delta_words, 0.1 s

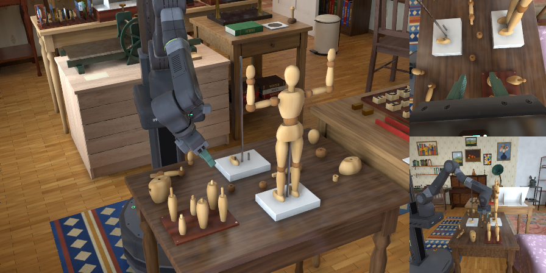R -29 736 1267, 44 87 23, 45 1 -89, 49. Base. Camera 1638, -2 46 89, 100 5 0

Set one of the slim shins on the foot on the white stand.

R left 8 near 52 ccw 1 B500500500
